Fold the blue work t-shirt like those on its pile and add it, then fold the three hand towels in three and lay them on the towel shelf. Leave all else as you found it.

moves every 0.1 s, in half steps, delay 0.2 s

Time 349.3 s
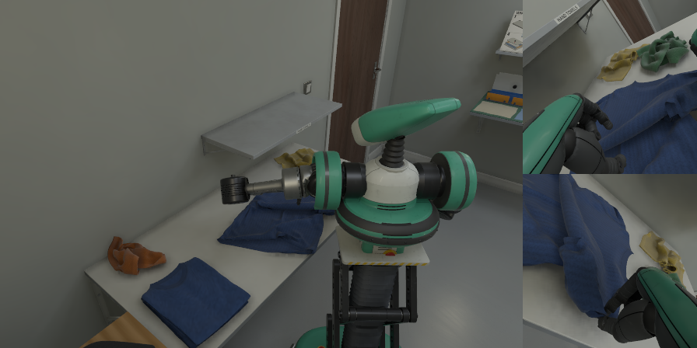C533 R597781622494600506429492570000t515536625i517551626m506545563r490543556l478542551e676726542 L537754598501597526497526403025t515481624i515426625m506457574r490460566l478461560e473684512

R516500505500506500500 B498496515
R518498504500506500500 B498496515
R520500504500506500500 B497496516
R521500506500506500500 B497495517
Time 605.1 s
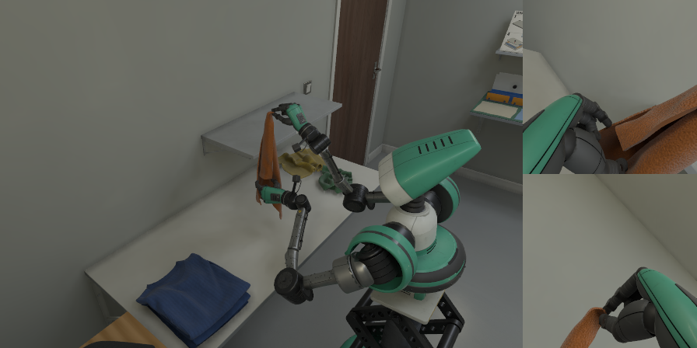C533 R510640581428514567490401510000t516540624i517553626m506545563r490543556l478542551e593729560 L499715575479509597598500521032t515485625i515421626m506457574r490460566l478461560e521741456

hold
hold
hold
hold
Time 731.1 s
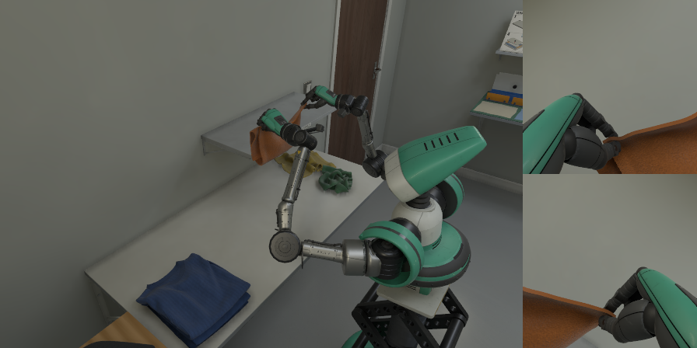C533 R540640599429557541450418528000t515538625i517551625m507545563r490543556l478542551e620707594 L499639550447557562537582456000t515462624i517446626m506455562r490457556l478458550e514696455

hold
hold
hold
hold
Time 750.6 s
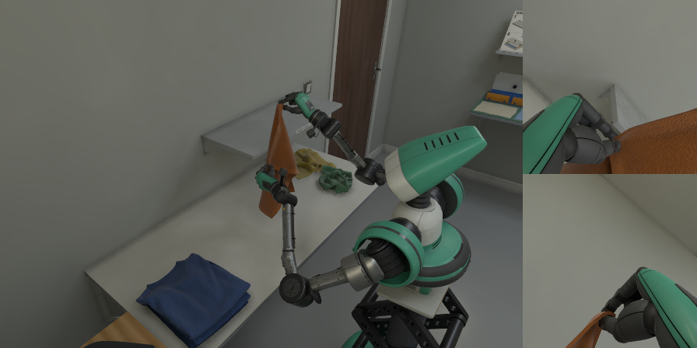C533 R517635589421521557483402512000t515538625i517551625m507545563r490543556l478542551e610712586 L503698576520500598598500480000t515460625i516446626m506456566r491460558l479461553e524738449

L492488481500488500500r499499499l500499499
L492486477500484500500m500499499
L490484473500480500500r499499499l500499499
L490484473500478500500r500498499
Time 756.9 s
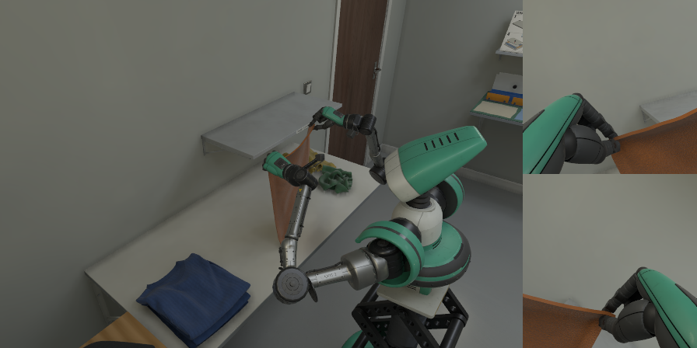C533 R548659589432563537444423529000t515538625i517551625m507545563r490543556l478542551e630719596 L507674540476566571565565461000t514460625i516447626m506455563r490457556l478459551e516706426

R514516495495496492500 L513486493485504515500
R514514495495498492500 L511486493485504515500
R512514495495498492500 L512488495487504513500
R512512495495498494500 L510488495487502511500
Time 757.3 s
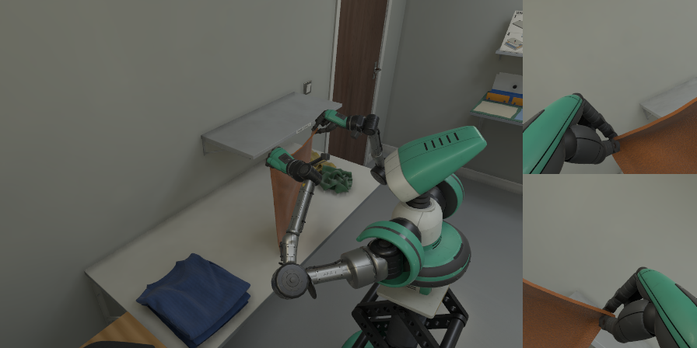C533 R551663588435568534439427530000t515538625i517551625m507545563r490543556l478542551e632719597 L509671538469571564555568451000t514460625i516447626m506455563r490457556l478459551e516703427

R510510495495498494500 L510490495489502511500
R510508495497498494500 L510490495489502511500
R510506495 L510492495491502509500
R508506497498500496500 L508494495493502507500
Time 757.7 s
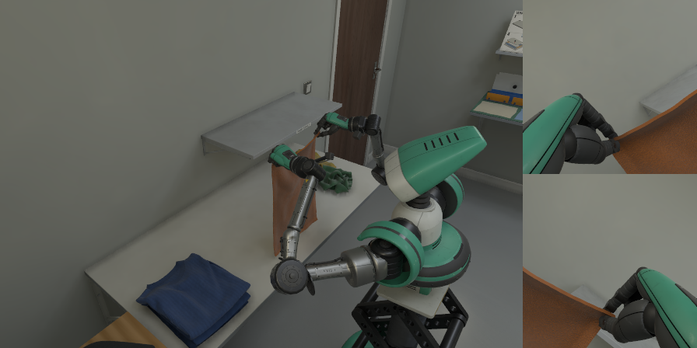C533 R553666587438572531435431532000t515538625i517551625m507545563r490543556l478542551e633720597 L511669536464574558548567444000t514460625i516447626m506455563r490457556l478459551e515700429

L504496498496502504500
hold
hold
hold
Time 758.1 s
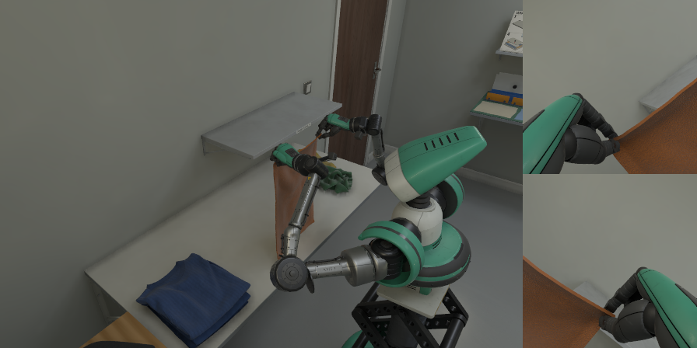C533 R555668587440574529433433532000t515538625i517551625m507545563r490543556l478542551e633720597 L512668535461575554544567440000t514460625i516447626m506455563r490457556l478459551e515698430

hold
hold
hold
hold
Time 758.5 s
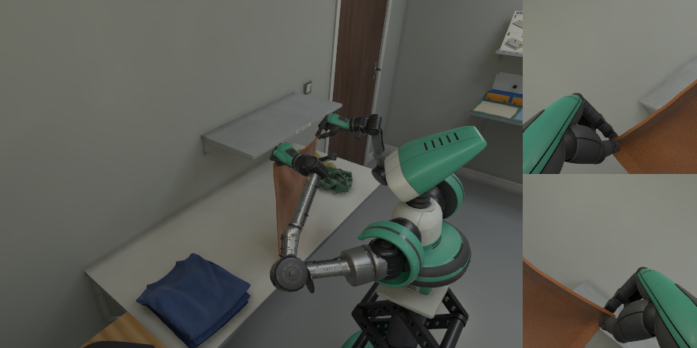C533 R555668587440574529433433532000t515538625i517551625m507545563r490543556l478542551e633720597 L512668536461574554544567440000t514460625i516447626m506455563r490457556l478459551e515698430

R502500498
hold
hold
hold
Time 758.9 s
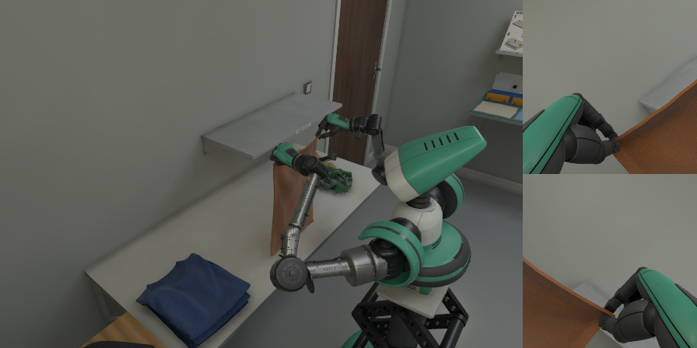C533 R555668587440574529433433532000t515538625i517551625m507545563r490543556l478542551e633720597 L512668536461574554544567440000t514460625i516447626m506455563r490457556l478459551e515698430

hold
hold
hold
hold
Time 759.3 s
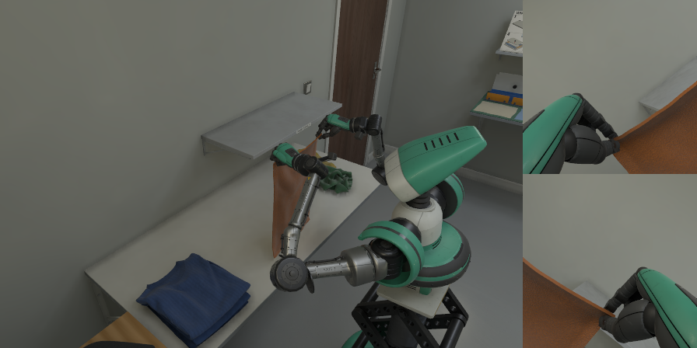C533 R555668586440574529433433532000t515538625i517551625m507545563r490543556l478542551e633720597 L512668536461574554544567440000t514460625i516447626m506455563r490457556l478459551e515698430

hold
R500498500
hold
hold
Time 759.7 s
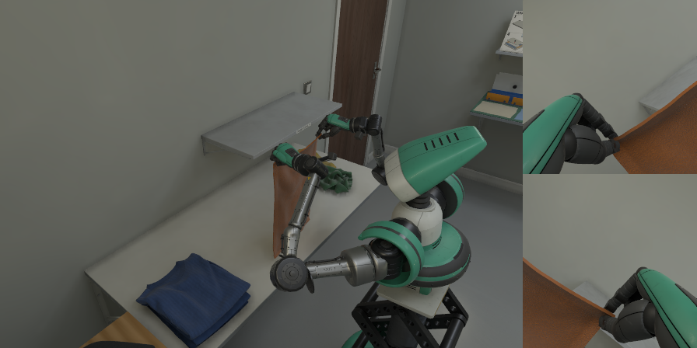C533 R555668586440574529433433532000t515538625i517551625m507545563r490543556l478542551e633720597 L512668536461574554544567440000t514460625i516447626m506455563r490457556l478459551e515698430

hold
hold
R509506493500498498500 L507506493498500500500
R517512488 L515514487496500498500
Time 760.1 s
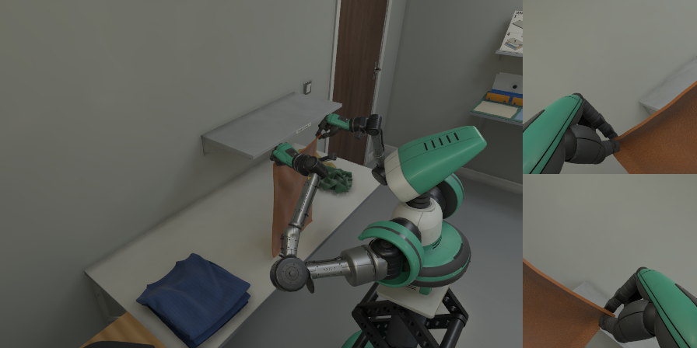C533 R555668587440574529433433532000t515538625i517551625m507545563r490543556l478542551e633720597 L512668536461574554544567440000t514460625i516447626m506455563r490457556l478459551e515698430

R519518486498500496500 L519518484496500496500
R517522486497500494500 L517522486496500496500
R509524491497500494500 L509526491496500496500
R504528498497500494500 L502530496496500496500
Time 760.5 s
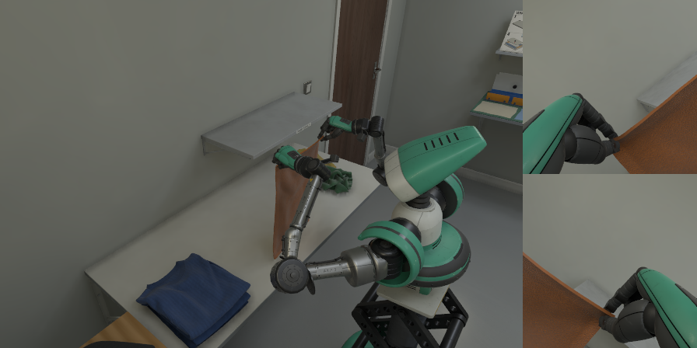C533 R557670585441575529432434533000t515538625i517551625m507545563r490543556l478542551e635721597 L514671534462576553545565439000t514460625i516447626m506455563r490457556l478459551e515699428

R494534505 L494534505
R489538511498500496500 L487538511496500498500e503506492
R483538514 L483538514
R481538516 L481538514
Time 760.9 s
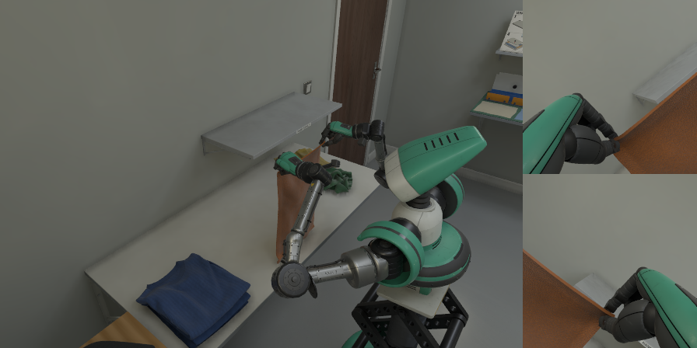C533 R558677584443578527430437533000t515538625i517551625m507545563r490543556l478542551e637725597 L515677533463578551546563437000t514460625i516447626m506455563r490457556l478459551e516701425

R479540516502502500500 L479540516500498500500
R478540518 L478540518
R476540520 L476540522502498502500
R474540522500500502500 L472542523
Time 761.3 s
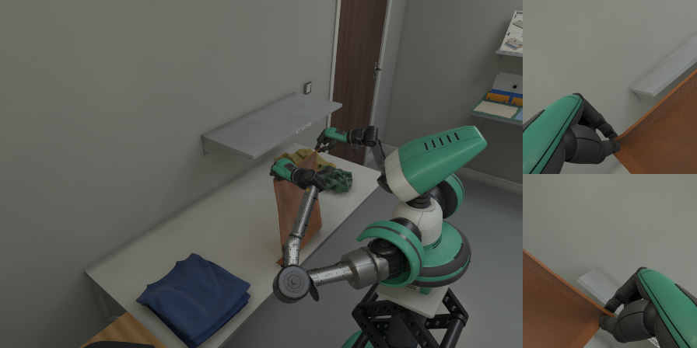C533 R554685587445579527429438534000t515538625i517551625m507545563r490543556l478542551e641730595 L511685536464579549547561436000t514460625i516447626m506455563r490457556l478459551e516703424

R472542525 L470542525
R468542527500502502500 L468540525
R466542527 L468542527502498500500
R466540529502502502500 L466542527
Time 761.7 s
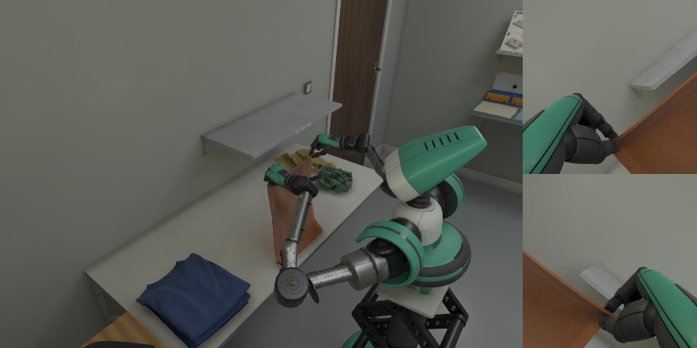C533 R548695593444578528430438535000t515538625i517551625m507545563r490543556l478542551e645737593 L505695541463578550547562437000t514460625i516447626m506455563r490457556l478459551e516708426

R466540529 L464542529502498502500
R464542529 L464542529
R464542529 L464542529
R464542529500502502500 L464542529e498514518
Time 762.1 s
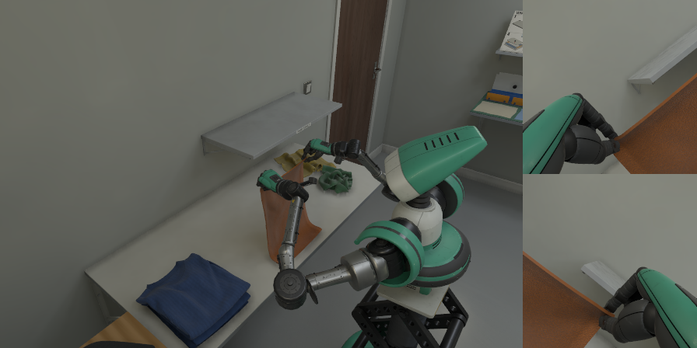C533 R541702598444578529431437535000t515538625i517551625m507545563r490543556l478542551e645740591 L498703547462578550547563438000t514460625i516447626m506455563r490457556l478459551e516712428

R464542529e499512494 L465542531502498502500e498514520
R464544529502502502500 L464542529
R466540529 L466542529502498502500
R468544527502502502500 L466544527502498502500
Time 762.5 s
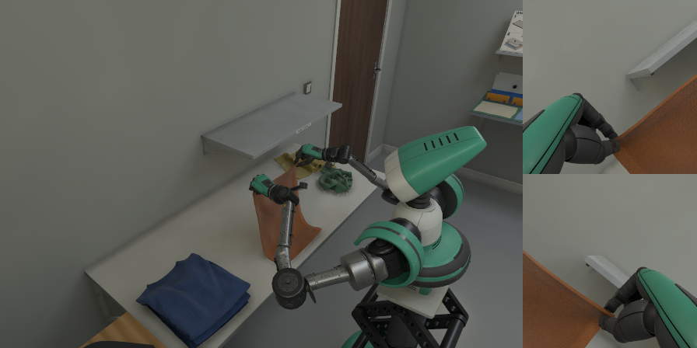C533 R533712604444577529431437536000t515538625i517551625m507545563r490543556l478542551e645743589 L490712553461577550547564439000t514460625i516447626m506455563r490457556l478459551e516716432

R468542527502502504500 L466542527
R468544527 L468542527502498502500
R468542527502500504500 L468542527504498504500
R470540525 L470542527
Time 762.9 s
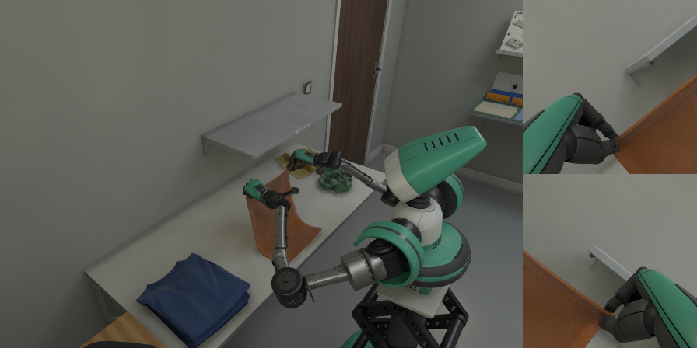C533 R526721610443576531433435536000t515538625i517551625m507545563r490543556l478542551e643745587 L483721559460576551547565440000t514460625i516447626m506455563r490457556l478459551e517720437

R470540525502502504500 L470540525
R470538525 L470538523502498502500
R470538525 L470538523504498504500
R472536525502500504500 L472534523
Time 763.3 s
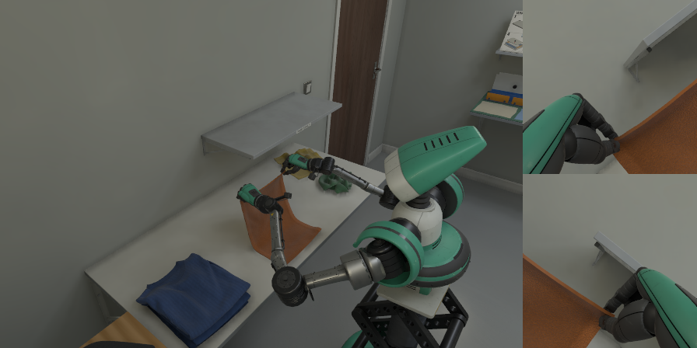C533 R520729616441574532434433535000t515538625i517551625m507545563r490543556l478542551e641747585 L477730565458575552547566442000t514460625i516447626m506455563r490457556l478459551e518725442

R474534522 L474534522
R476534520502502504500 L474532522502500502500
R476530520 L476530520502498502500e506510526
R478530520 L476528518502498502500e506510526
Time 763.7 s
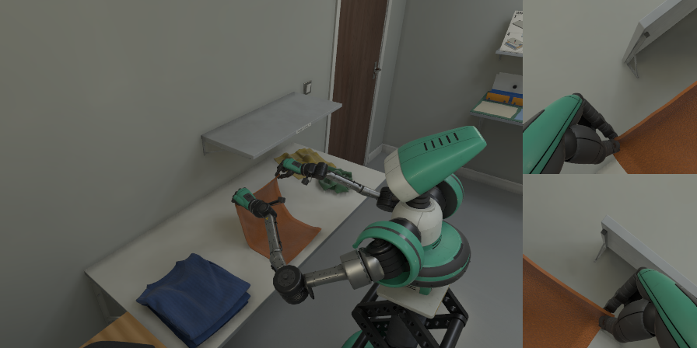C533 R513738622440573533436431535000t515538625i517551625m507545563r490543556l478542551e636748582 L470738571457573553547568443000t514460625i516447626m506455563r490457556l478459551e519730449

R478526518500500502500 L478526518502498502500e508510525
R479526516500502502500 L480526518502500502500
R481522516502502502500 L481522516502500502500
R485520513 L483522514502498502500
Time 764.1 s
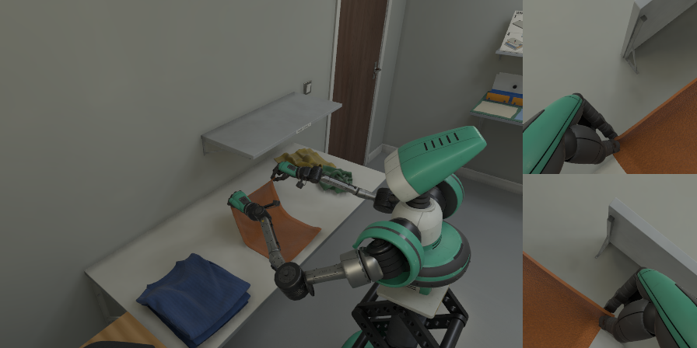C533 R508744626440572534437431535000t515538625i517551625m507545563r490543556l478542551e633748581 L465744574456572553546569445000t514460625i516447626m506455563r490457556l478459551e521731453

R487518511500500502500 L485518511
R489516509500500502500 L487514509
R493510507 L492506505
hold
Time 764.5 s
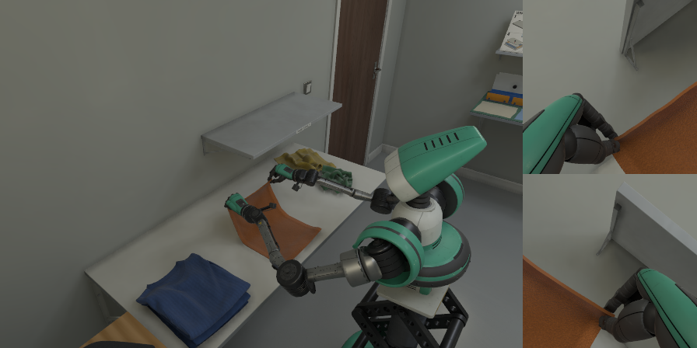C533 R504748629439571535438430535000t515538625i517551625m507545563r490543556l478542551e629747579 L461749577455571554546570446000t514460625i516447626m506455563r490457556l478459551e522733458

L502498500
hold
hold
hold
hold
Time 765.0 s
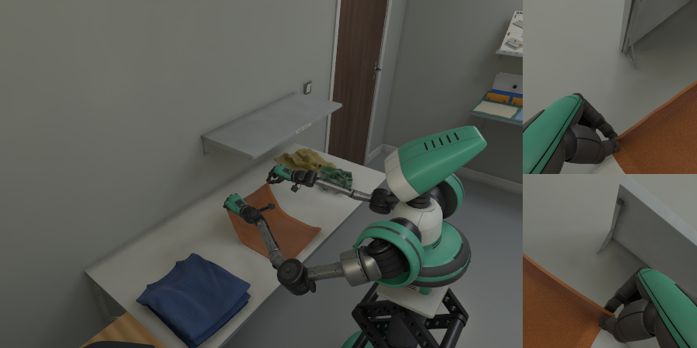C533 R503749630439571535438429535000t515538625i517551625m507545563r490543556l478542551e628747579 L460750578455571554546570446000t514460625i516447626m506455563r490457556l478459551e523734459

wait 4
R500506498 L500508498
R500516498 L500516498
R502524498500502500500 L500524498
R502528498500502498500 L502528496500498500500
R502530496 L503532494
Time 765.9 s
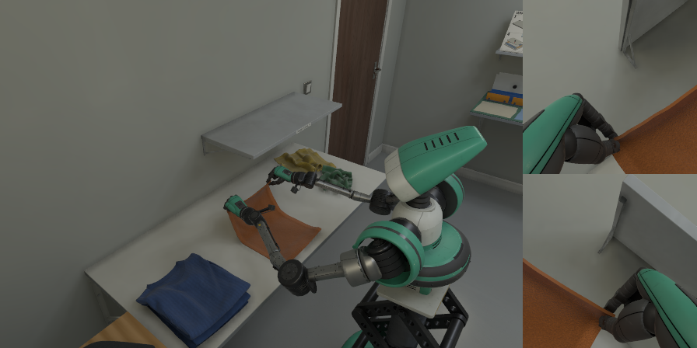C533 R503751629439571535438429535000t515538625i517551625m507545563r490543556l478542551e628747578 L460752578455571554546570446000t514460625i516447626m506455563r490457556l478459551e523734459

R502530496 L503532494498498500500
R506534495498502498500 L505532493498498498500
R507536493 L509532491
R511534491500502498500 L515534489498498498500
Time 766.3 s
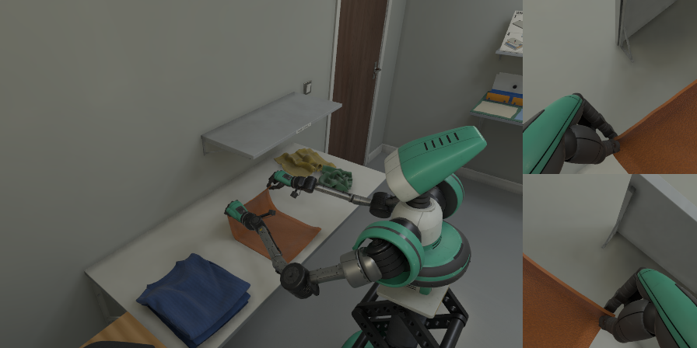C533 R504759629440572535438430536000t515538625i517551625m507545563r490543556l478542551e628750575 L461759577454572552547569446000t514460625i516447626m506455563r490457556l478459551e526739459

R515534487500502498500 L519534486498498498500e507516485
R519532482498504498500 L520532482498498498500
R522532480498504496500 L524532478498498498500
R526530478498502496500 L528532475496498498500
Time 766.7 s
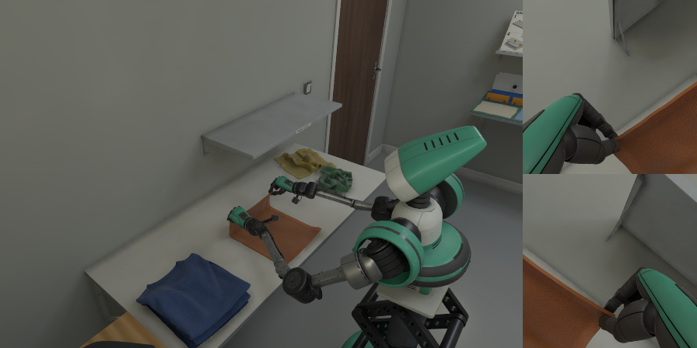C533 R506765627441573536438431537000t515538625i517551625m507545563r490543556l478542551e629753572 L464766574455573551549568446000t514460625i516447626m506455563r490457556l478459551e528742457

R530530477498502496500 L530532475496498496500
R530530477 L530530475
R528530477498502496500 L530530475498498498500
R526530478 L528530477498496498500
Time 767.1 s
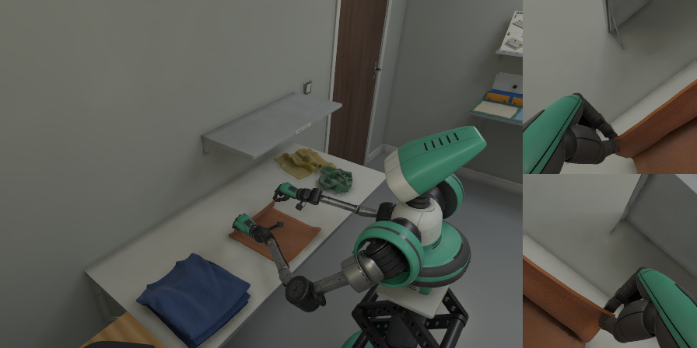C533 R512772622444575535437434540000t515538625i517551625m507545563r490543556l478542551e634759568 L470773570455575549551566445000t514460625i516447626m506455563r490457556l478459551e530746452

R524528480500502496500 L526528480498498496500
R524528480500502496500e523514486 L524526480
R522526480498502496500 L524526480498500498500
R522524480 L524524480496498498500
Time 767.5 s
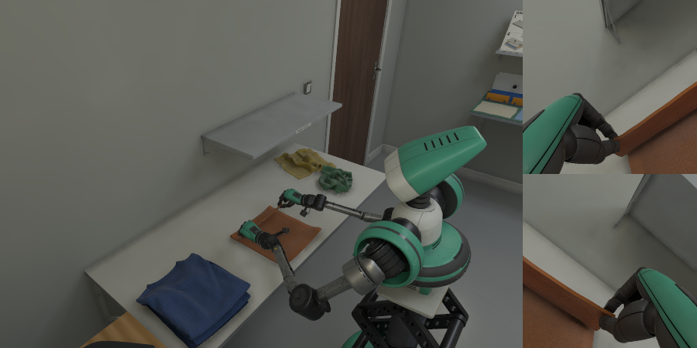C533 R517779617446577535436436541000t514538625i517551625m507545563r490543556l478542551e639763564 L476779565456577547553564445000t514460625i516447626m506455563r490457556l478459551e533750447

R520520482498500498500 L522520482e504504482
R521518484498500498500 L521518484498500498500
R519516486 L517516486498500498500
R515514487 L515514487
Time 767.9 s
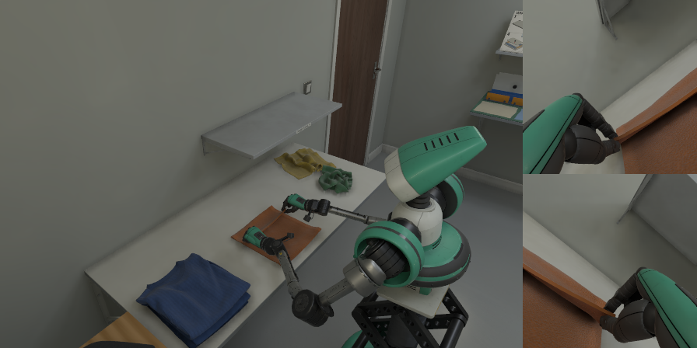C533 R522783614448578535435437543000t514539624i517551626m507545563r490543556l478542551e643766561 L480784561456578545554563444000t514460625i516447626m506455563r490457556l478459551e535752443

R513510489500500498500 L513512489
R507506493 L507506493500500498500
hold
hold
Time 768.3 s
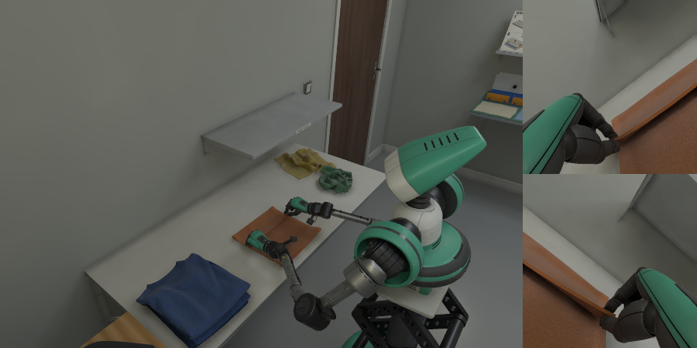C533 R525786611449579534434438543000t514539624i517551626m507545563r490543556l478542551e647767558 L483787558457579545555562443000t514460625i516447626m506455563r490457556l478459551e536753440

hold
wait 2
R498486502 L496488504
R495474507 L493476507500502502500
R491466507500498502500 L489466509
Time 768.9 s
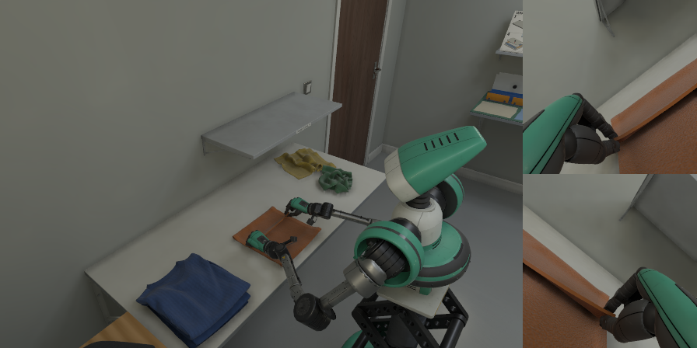C533 R525786611449579534434438543000t514539624i517551626m507545563r490543556l478542551e647767559 L483787558458579544555561443000t514460625i516447626m506455563r490457556l478459551e536753440

R491462507500496502500 L487462511500502502500
R491456509500496502500 L487456511502504500500
R491454509500496502500 L487454511502504502500
R491450507500496502500 L489450509502504502500
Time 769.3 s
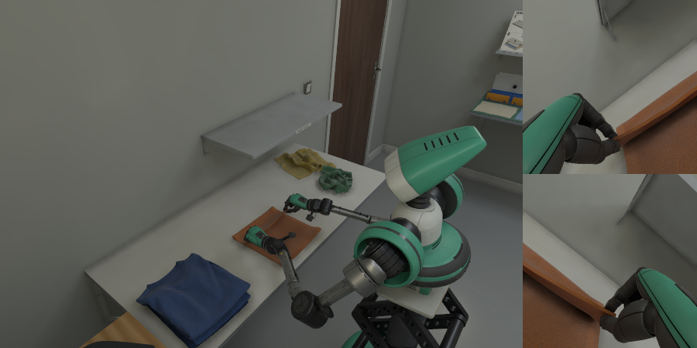C533 R523780612448578534434438542000t514539624i517551626m507545563r490543556l478542551e646766562 L481781560457578545554562443000t514460625i516447626m506455563r490457556l478459551e533750441

R493444507502496502500 L491444509502504502500e476470500
R495440507502496502500 L493442507502506502500
R498438504500494502500 L492438505
R500436500e503478534 L498436500500504500500
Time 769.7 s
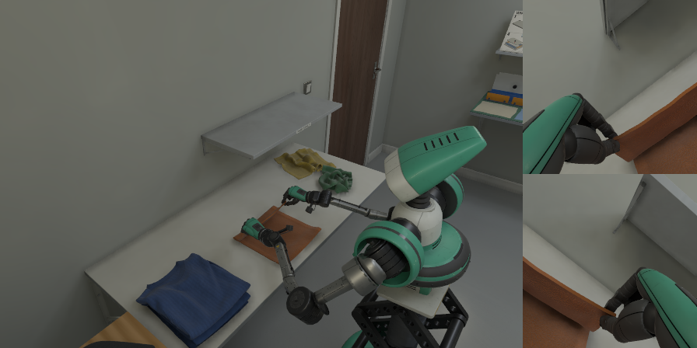C533 R521770614446577533434437540000t514539624i517551626m507545563r490543556l478542551e645762567 L479770562458577548551563442000t514460625i516447626m506455563r490457556l478459551e529746441

R502432498e501478530 L502434498
R506430495500498500500 L507430493500502500500
R511428493 L509428491
R515426489 L513426489500502500500
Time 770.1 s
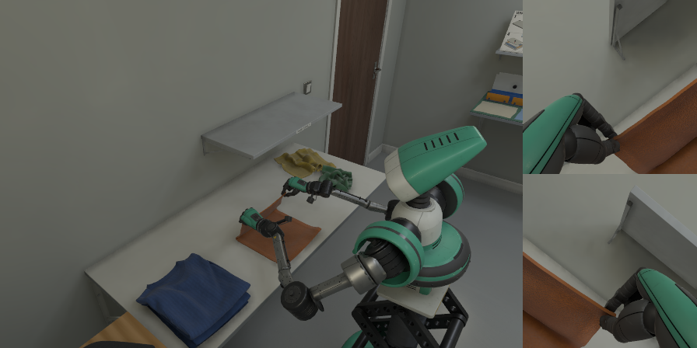C533 R521757614444577532433436538000t514539624i517551626m507545563r490543556l478542551e645758574 L478757563459577549549564441000t514460625i516447626m506455563r490457556l478459551e525739440

R517424486500498500500 L517426486
R519422484 L521422484500502500500e482464481
R522422482 L522424482500502500500e484462481
R524424480500498500500 L522424480500502500500
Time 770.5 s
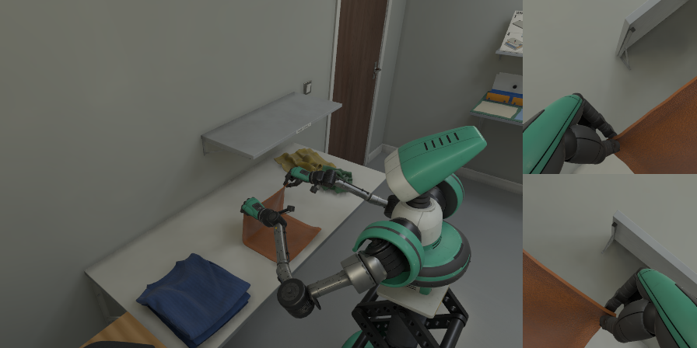C533 R524742612444577531433436537000t514539624i517551626m507545563r490543556l478542551e645754578 L481742560459577550549564441000t514460625i516447626m506455563r490457556l478459551e522733438

R524422480 L524420478500502500500
R524422480500498500500 L524424478
R524422480 L524422480500502500500
R522424482500498500500 L522424482
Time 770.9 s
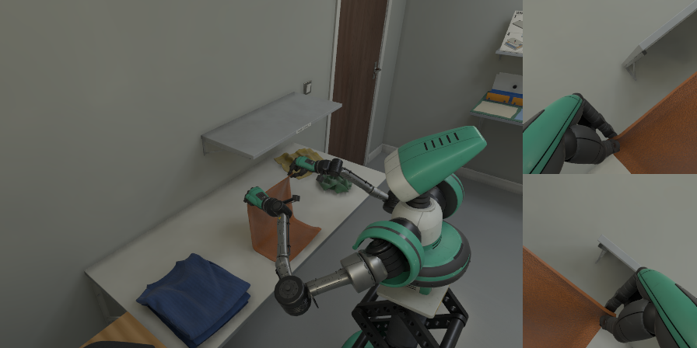C533 R529726608444577531432436536000t514539624i517551626m507545563r490543556l478542551e645751582 L486726556460577550548564440000t514460625i516447626m506455563r490457556l478459551e519726434

R522426482 L522426482
R524426482498498500500 L522428480500502500500e492466495
R524428480e484468522 L524428480e492464495
R524430480500498500500 L524428480500502500500
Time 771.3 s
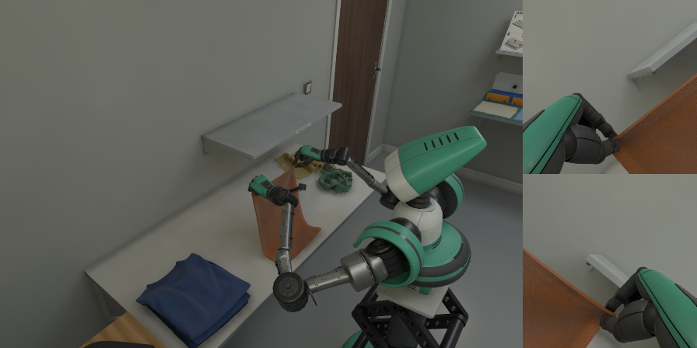C533 R534710604443577530432436535000t514539624i517551626m507545563r490543556l478542551e642746586 L491710552460577551547564440000t514460625i516447626m506455563r490457556l478459551e517720433

R524430480 L524430480
R524434480 L524434480
R524436480 L524436480500502500500
R522438480500498500500 L524440480
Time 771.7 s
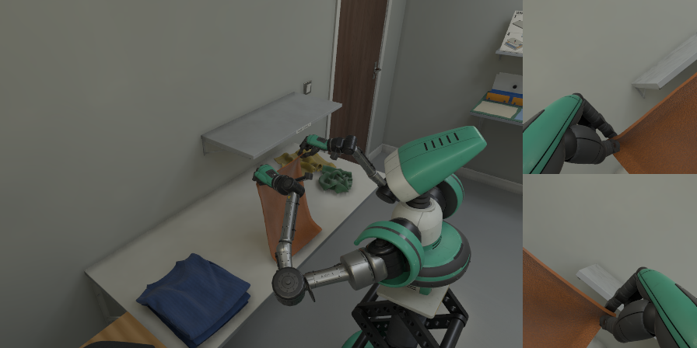C533 R539695599443577529432436534000t514539624i517551626m507545563r490543556l478542551e638739590 L496696548461577551547564439000t514460625i516447626m506455563r490457556l478459551e516714432

R522442480 L522442480
R522446480 L522446482
R522448482 L522448482500502500500
R523450484500498500500 L520452482
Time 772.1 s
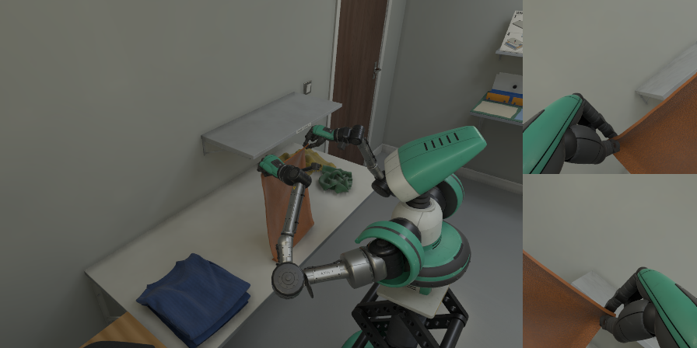C533 R544683595443577529431436534000t514539624i517551626m507545563r490543556l478542551e633732592 L501683544461576552546564439000t514460625i516447626m506455563r490457556l478459551e515709433

R521454484 L521454484e498472504
R519458484 L519458484
R517462484 L517462486
R515468487 L515468487
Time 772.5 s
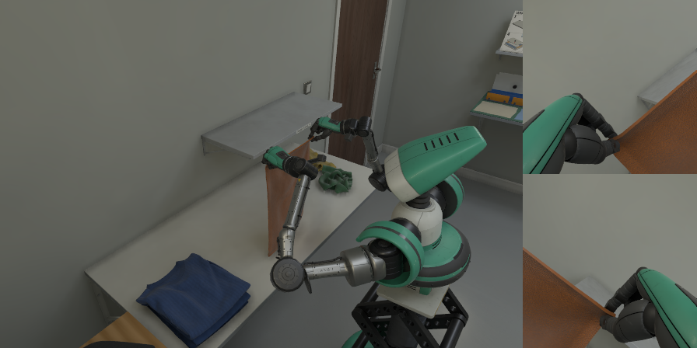C533 R548673592443577529431436533000t514539624i517551626m507545563r490543556l478542551e629725594 L505673540462576552546564439000t514460625i516447626m506455563r490457556l478459551e514704435

R511474491498498500500 L511474489
R508484495 L505484493500502500500
R504494498500500500500
hold
